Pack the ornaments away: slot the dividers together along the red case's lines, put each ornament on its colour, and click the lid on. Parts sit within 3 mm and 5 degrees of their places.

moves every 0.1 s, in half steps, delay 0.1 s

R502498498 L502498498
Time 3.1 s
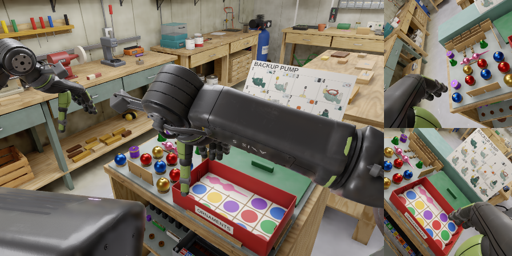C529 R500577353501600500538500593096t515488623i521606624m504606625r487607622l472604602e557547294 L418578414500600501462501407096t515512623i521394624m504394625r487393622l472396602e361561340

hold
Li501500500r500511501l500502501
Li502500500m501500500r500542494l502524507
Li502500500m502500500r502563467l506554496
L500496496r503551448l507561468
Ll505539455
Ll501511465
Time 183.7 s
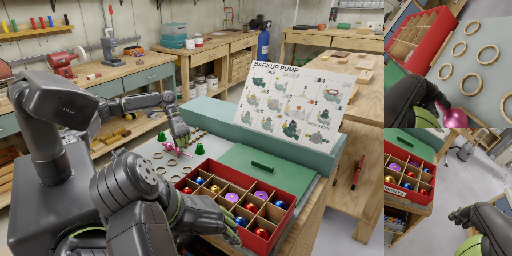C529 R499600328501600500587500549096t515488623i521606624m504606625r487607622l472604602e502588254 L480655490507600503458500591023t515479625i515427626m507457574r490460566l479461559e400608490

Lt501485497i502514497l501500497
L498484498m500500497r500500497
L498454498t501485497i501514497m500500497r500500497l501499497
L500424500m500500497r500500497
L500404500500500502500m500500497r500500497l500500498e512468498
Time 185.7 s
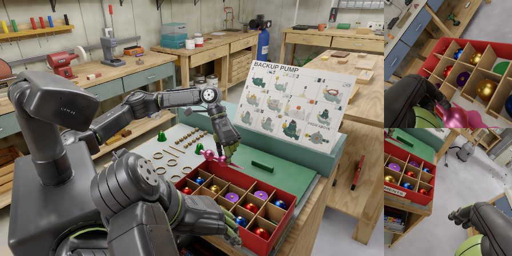C529 R499600328501600500587500549096t515488623i521606624m504606625r487607622l472604602e502588254 L526633437506600502459501591021t515477624i515428625m507455562r490458556l478458551e445597477

L506508488498500498500
L498500500
hold
hold
hold
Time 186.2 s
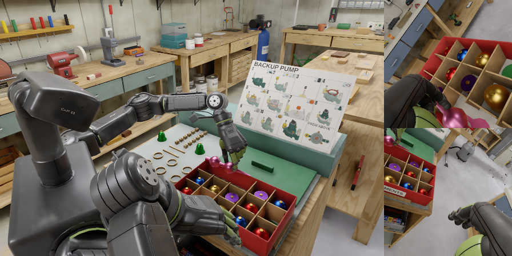C529 R499600328501600500587500549096t515488623i521606624m504606625r487607622l472604602e502588254 L529635433506600501459502591021t515477624i515428625m507455562r489457556l478458551e448598475

hold
L496498502
hold
hold
hold
L496522500502502500500
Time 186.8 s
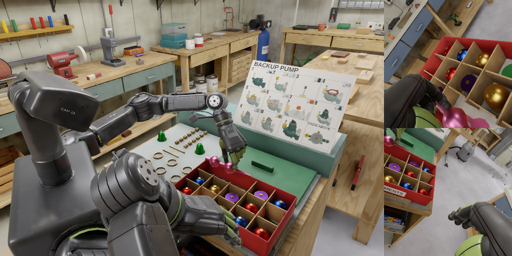C529 R499600328501600500587500549096t515488623i521606624m504606625r487607622l472604602e502588254 L529635434506600501459502591021t515477624i515428625m507455562r489457556l478458551e448598475

L498546500502506500500
L498564500
L498568500
L496556500e502522502
L496540500
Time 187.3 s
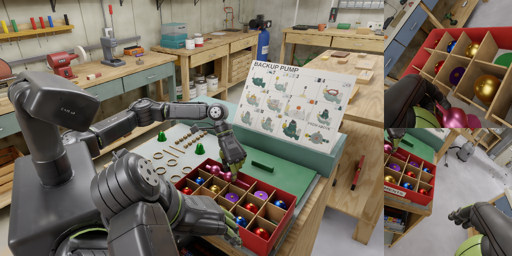C529 R499600328501600500587500549096t515488623i521606624m504606625r487607622l472604602e502588254 L529648433506600502461501592021t515477624i515428625m507455562r489457556l478458551e448605475

L498516500
hold
L498498500
hold
hold
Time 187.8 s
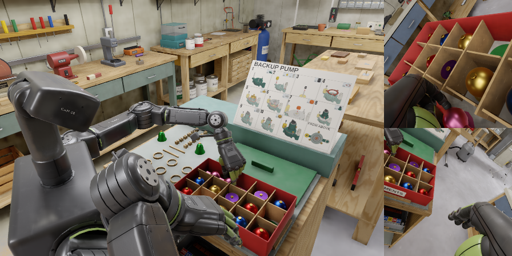C529 R499600328501600500587500549096t515488623i521606624m504606625r487607622l472604602e502588254 L529654433506600502461501592021t515477624i515428625m507455562r489457556l478458551e448607476

hold
L498496502502500502500
hold
L498498500
L496498500
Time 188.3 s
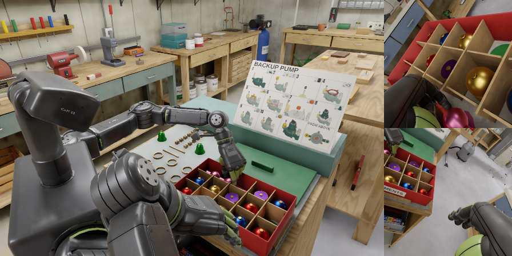C529 R499600328501600500587500549096t515488623i521606624m504606625r487607622l472604602e502588254 L529654433505600503461499592021t515477624i515428625m507455562r489457556l478458551e449607475

hold
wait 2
Lt500493499i501507499
Lt500501500i500501500
Lt500502500i500498500
Lt500502500i500497500
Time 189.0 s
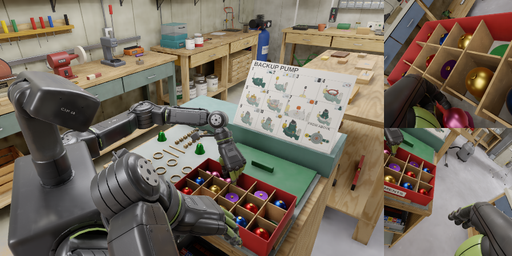C529 R499600328501600500587500549096t515488623i521606624m504606625r487607622l472604602e502588254 L529654433505600503461499592023t515479624i515428625m507455562r489457556l478458551e448607475

Lt500501500
hold
L498484500t500501500i500501500m500501504r500500503l500502503
L498456500t500501500i500501500m500502507r500501503l500501503
L494430506500498498500m500501508r501502507l500501503
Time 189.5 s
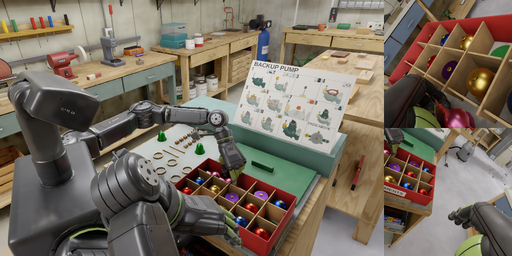C529 R499600328501600500587500549096t515488623i521606624m504606625r487607622l472604602e502588254 L529651433505600503461500592025t515480624i515425625m507455564r489458557l478459552e449606475

L490414514500492500500i500499500m500501507r500501504l501502504
L485420530498484500500m500500505e480458512
L479446546498474500500r500500502l501501503e457466523
L473470557498466500500l501501502
L473484561498464500500r500500502l501500502
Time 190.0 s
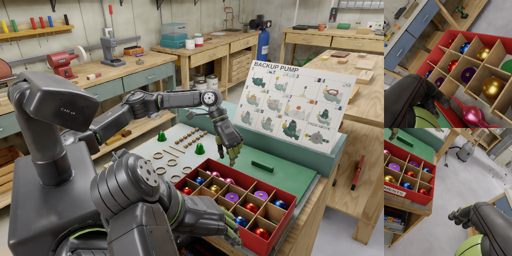C529 R499600328501600500587500549096t515488623i521606624m504606625r487607622l472604602e502588254 L526634441505600503448500585025t515481624i515425625m507457574r490459563l479461557e443597478

L473490561496464500500r500500502
L473496559498464500500r500500502
L473498557498464500500l500500501
L475498557498464500500
L475498559498464500500
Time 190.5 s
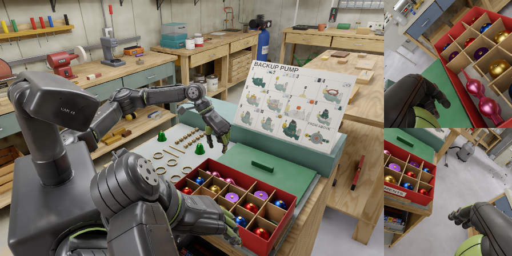C529 R499600328501600500587500549096t515488623i521606624m504606625r487607622l472604602e502588254 L519632457505600502422502563025t515481624i515425625m507457574r490459566l479461559e429596485

L475498559498464500500e450492513
L473498559498464500500
L473498559498464500500
L473498559498464500500
L475500557498464500500
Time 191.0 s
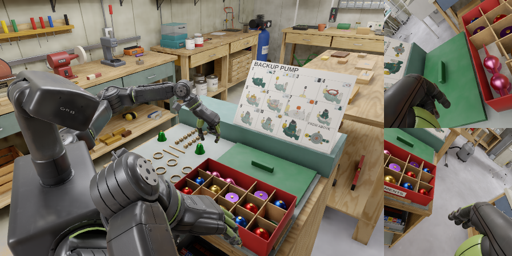C529 R499600328501600500587500549096t515488623i521606624m504606625r487607622l472604602e502588254 L512632473504600501406503533025t515481624i515425625m507457574r490459566l479461559e416596489

L475502557498464500500
L475504559498464500500
L475510559498464500500
L475520559500464500500e468500501
L479536546500472500500
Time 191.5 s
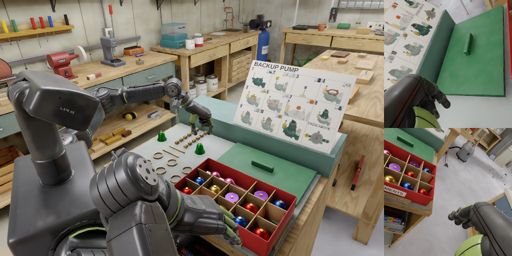C529 R499600328501600500587500549096t515488623i521606624m504606625r487607622l472604602e502588254 L506634489504600500400504500025t515481624i515425625m507457574r490459566l479461559e406597490

L487552526500482500500
L494552512500492500500
hold
L500504500
hold
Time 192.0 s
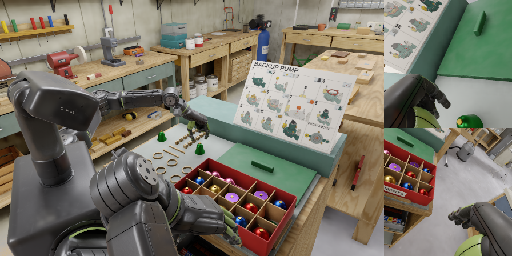C529 R499600329501600500587500549096t515488623i521606624m504606625r487607622l472604602e502588254 L503644495504600500401504489025t515481624i515425625m507457574r490459566l479461559e402600490

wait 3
L500498498
hold
L500498498
hold
hold
L500520498t500499500i500501500
L500542498t501494499i501505499
L498546498t500499500i500501500
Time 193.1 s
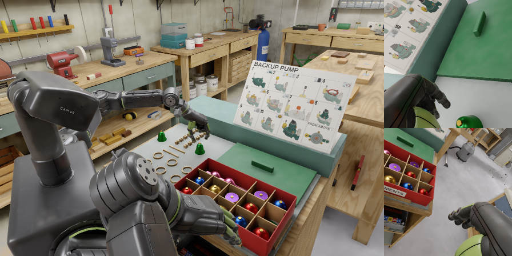C529 R499600328501600500587500549096t515488623i521606624m504606625r487607622l472604602e502588254 L504646495504600500401504489025t515481624i515425625m507457574r490459566l479461559e402600490

L500534500i500501500
L500518500
hold
L498498498
hold
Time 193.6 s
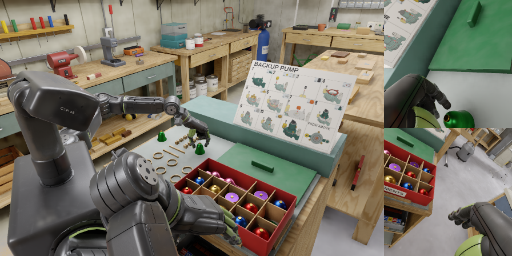C529 R499600328501600500587500549096t515488623i521606624m504606625r487607622l472604602e502588254 L504654494504600500401504489023t515479624i515427625m507457574r490459566l479461559e402603490

Lt500495500i500504500
hold
Lt500495500i500504500
Lt500496500i500504500
Lt500496500i500504500
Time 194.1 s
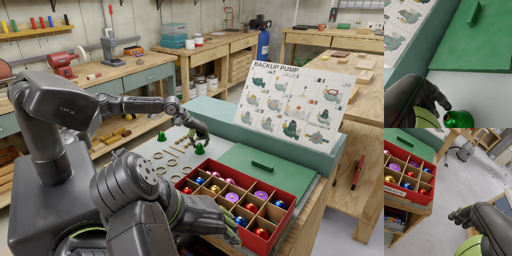C529 R499600328501600500587500549096t515488623i521606624m504606625r487607622l472604602e502588254 L504654494504600500401504489016t515474624i515431625m507457574r490459566l479461559e402603490

Lt500496500i500504500
Lt500499500i500501500
Lt500495499i501505499m500500499r500500499l500499499
L500494500t500493498i501507498m500500497r500500497l501500497
L500468500t500492498i501508498
L500436498m500500497r500500497l501500497
L500410498m500500497r500500497e504470498
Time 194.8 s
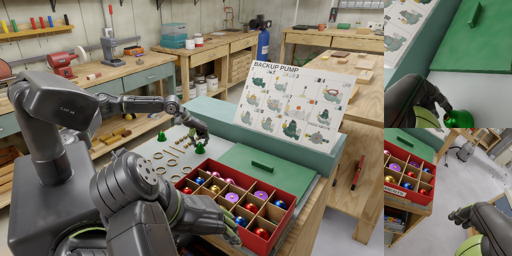C529 R499600329501600499587500549096t515488623i521606624m504606625r487607622l472604602e502588254 L504651495504600500401504489012t515472624i515434625m507456571r490459563l479461557e402602490

L502402492m500500497l500500498e508462496
L517420460m500500497r500500497l500500498
L534450427
L544476407t501493498m500500497r500499498l500499498
L546490401
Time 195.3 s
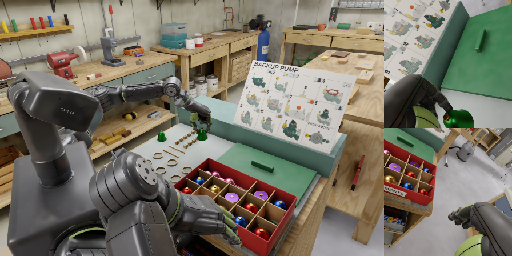C529 R499600328501600499587500549096t515488623i521606624m504606625r487607622l472604602e502588254 L507631486504600500401504489012t515472624i515434625m507456567r490460559l479461554e407594489

L546496401e560478487
L546498401m500499499r500499499l500499499e564476483
L544500401e568480479
L546500401e575482474
L546498403e577482468
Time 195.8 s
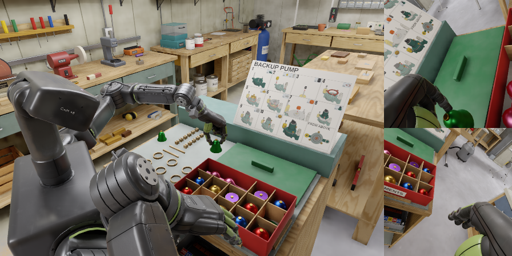C529 R499600328501600500587500549096t515488623i521606624m504606625r487607622l472604602e502588254 L520630460504600500401504489012t515472624i515434625m507456564r490458558l478459552e423589486

L546498401e577482462
L544498403e575484458
L544498403e575484452
L544498403
L546498403
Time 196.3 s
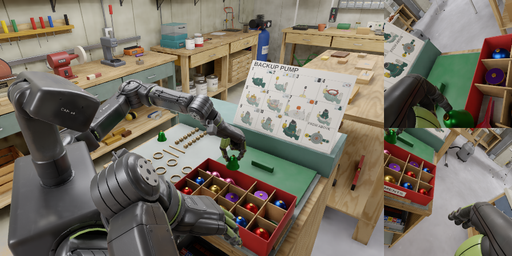C529 R499600328501600500587500549096t515488623i521606624m504606625r487607622l472604602e502588254 L533630433504600499401504489012t515472624i515434625m507455564r490458558l478459552e444584475

L546498403
L544498403e568490425
L544498403
L544500403
L544510403500500498500
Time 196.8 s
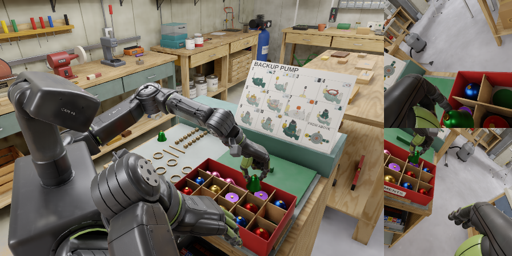C529 R499600328501600500587500549096t515488623i521606624m504606625r487607622l472604602e503588254 L546630406503600499401503489012t515472624i515434625m507455564r490458558l478459552e463582456

L540526413
L525558445e537556455
L508586480e522582490
L500586500498500498500e510572506
L496564502
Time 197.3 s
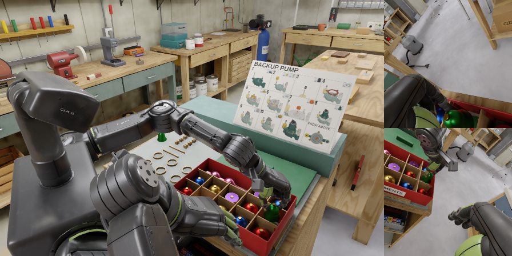C529 R499600328501600500587500549096t515488623i521606624m504606625r487607622l472604602e503587254 L555642388503600499401503489012t515472624i515434625m507455564r490458558l478459552e474593441

L496532500
hold
hold
L498496502
hold
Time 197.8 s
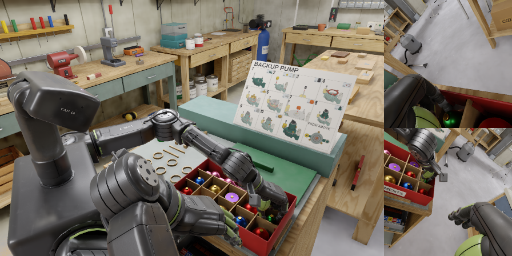C529 R499600328501600500587500549096t515488623i521606624m504606625r487607622l472604602e503587254 L555652388504600498401504489012t515472624i515434625m507455564r490458558l478459552e475599442

hold
hold
L496496504
hold
hold
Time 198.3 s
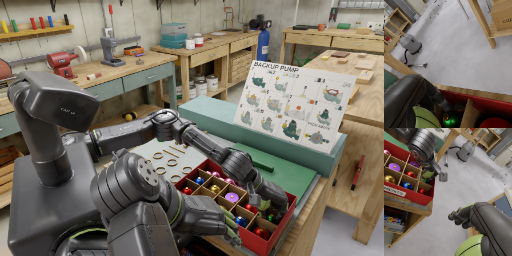C529 R499600328501600500587500549096t515488623i521606624m504606625r487607622l472604602e503587254 L555651388504600498401504489012t515472624i515434625m507455564r490458558l478459552e475599442

hold
Lt501496499i500504499
Lt500501500i500501500
Lt500502500i500498500
Lt500502500
Li500498500
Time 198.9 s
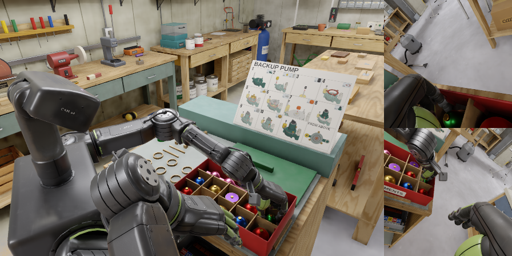C529 R499600328501600500587500549096t515488623i521606624m504606625r487607622l472604602e503587254 L555651388504600498401504489015t515474624i515433625m507455564r490458558l478459552e475599442

Lt500501500i500499500m500500502r500501502l500500501
L498482500t500501500m500501505r500502503l501502503
L498454500m499501507r500503504l500502505
L490430508t500501500m499500506r500502503l500500504
L479418524m500500505r500500502l500501503
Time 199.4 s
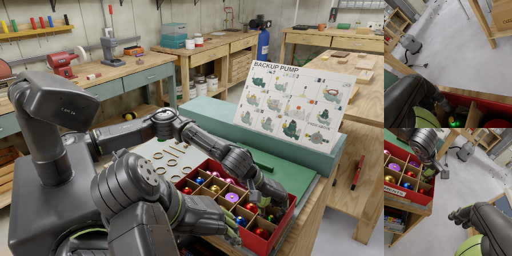C529 R499600328501600500587500549096t515488623i521606624m504606625r487607622l472604602e503587254 L555647388504600498401504489016t515475624i515431625m507456569r490460561l479461555e474597442

L465426545m500500502r500500502l500500502
L449452569500498502500m500500502r500500502e459470563
L438478583r500500502l501500502e448480575
L436490587
L436496587500500502500r500499501
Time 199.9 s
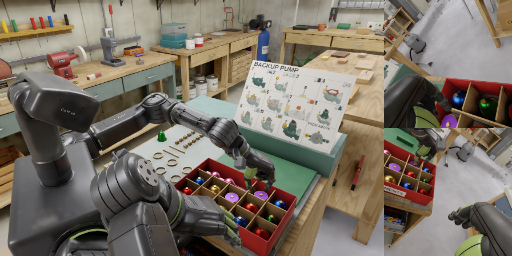C529 R499600328501600500587500549096t515488623i521606624m504606625r487607622l472604602e503587254 L545632402504600499401504488017t515475624i515431625m506457574r491461564l478461558e465589456

L434498587r500499501
L434498585
L434498587500498502500e423502560
L436500587
L436498587
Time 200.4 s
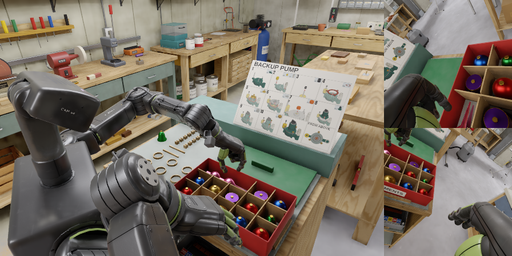C529 R499600328501600500587500549096t515488623i521606624m504606625r487607622l472604602e502588254 L528632425503600499401503487017t515475624i515431625m506457574r491460566l479461560e446591476

L436498587500500502500
L436498587
L436500587
L436500587500498502500e407510524
L436498587e406508518
